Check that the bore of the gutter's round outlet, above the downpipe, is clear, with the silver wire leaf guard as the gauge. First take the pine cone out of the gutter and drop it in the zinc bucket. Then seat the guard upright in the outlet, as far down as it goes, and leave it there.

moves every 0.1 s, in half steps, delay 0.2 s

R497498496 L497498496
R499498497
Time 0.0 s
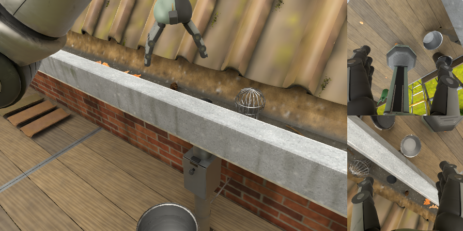C535 R497568417499600499400499491126t500425645i523574647m500574647r477574647e503479344 L373567452500600500600500508126t500576645i523426647m500426647r477426647e322481395

R503498499502502501500
R508502497504504500500
R514504498506508501500
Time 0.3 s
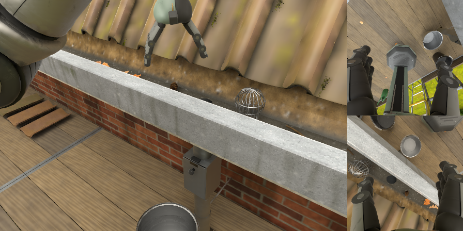C535 R497568417499600499400499491126t500425645i523574647m500574647r477574647e503479344 L373567452500600500600500508126t500576645i523426647m500426647r477426647e322481395

R521508499507512504500 L499498497
R527512500509514505500e527536482
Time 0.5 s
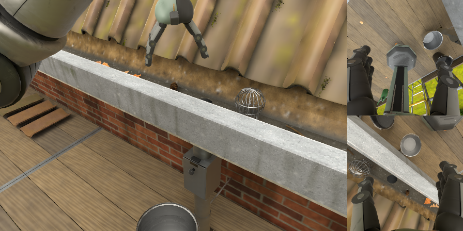C535 R499569417499600501400499493126t500425645i523574647m500574647r477574647e505480342 L373567452500600500600500508126t500576645i523426647m500426647r477426647e322481395

R529516501512514504500e533546479
R530522504512516506500e533552479
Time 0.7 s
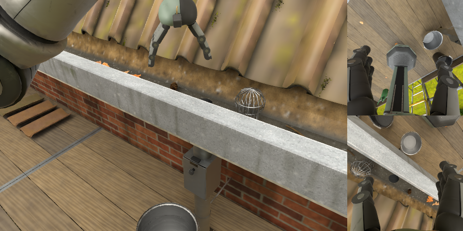C535 R501570418497600504400497498126t500425645i523574647m500574647r477574647e507484340 L373567452500600500600500508126t500576645i523426647m500426647r477426647e322481395

R526528506512518506500e531558482
R521536511512518506500e531564487
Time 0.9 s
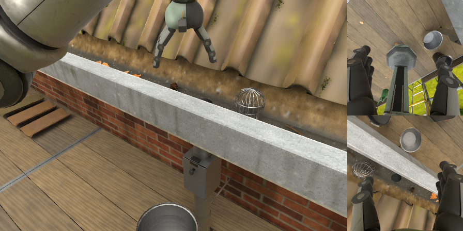C535 R504572418496599509400495503126t500425645i523574647m500574647r477574647e511489337 L373567452500600500600500508126t500576645i523426647m500426647r477426647e322481395

R517540515512518508500e531570491
R512544522512518508500e531578500
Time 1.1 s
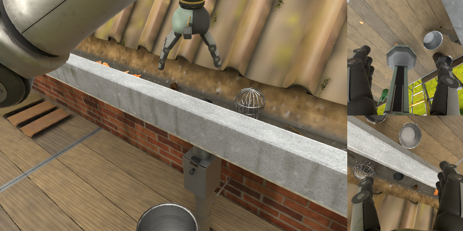C535 R507576420493599514401492510126t500425645i523574647m500574647r477574647e514496335 L373567452500600500600500508126t500576645i523426647m500426647r477426647e322481395

R503546529512516508500e527578509
R493546537512512508500e521578520
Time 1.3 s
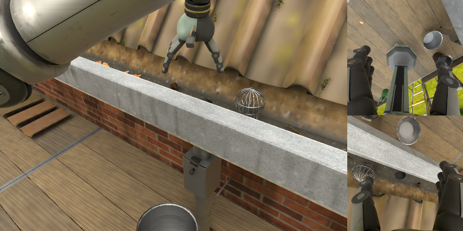C535 R509581422491598519402488516126t500425645i523574647m500574647r477574647e518505334 L373567452500600500600500508126t500576645i523426647m500426647r477426647e322481395

R483546543510510507500e517578529
R474542547509508505500e511576539
